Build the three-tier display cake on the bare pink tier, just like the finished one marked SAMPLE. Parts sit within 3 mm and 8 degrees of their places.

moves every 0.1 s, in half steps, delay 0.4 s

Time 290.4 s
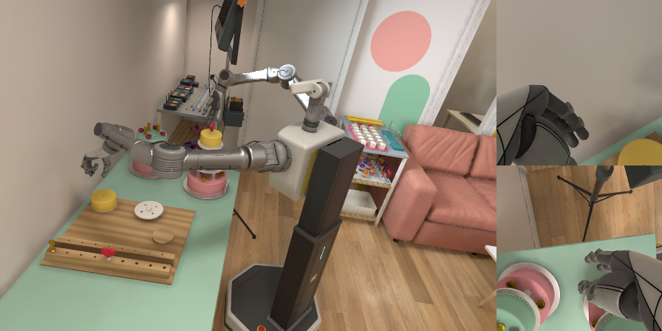C530 R456672681431541441531591527045t526588616i535645615m506655621r477646616e569611691 L364705540496600500600504502032t515473634i525425635m507426635r489457571e454638480

L478524387498484501500
L479524388498484501500
L479526388500484500500
L479524388500482500500
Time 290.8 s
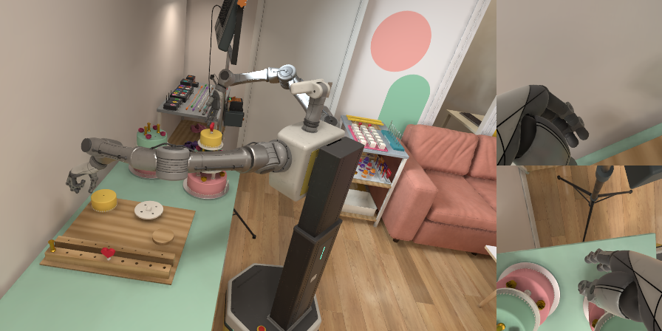C530 R456672681431541441531591527045t526588616i535645615m506655621r477646616e569611691 L359710516496600500599504514032t515473634i525425635m507426635r489457571e458636474

L480526390500482503500
L480526393500484503500
L484528410498488501500
L490528436498490501500
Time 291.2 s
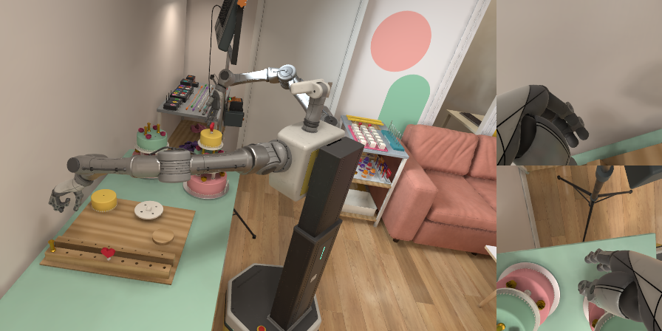C530 R456672681431541441531591527045t526588616i535645615m506655621r477646616e569611691 L354716493497600499597503525032t515473634i525425635m507426635r489457571e459639472

L497524464
hold
hold
L504496502
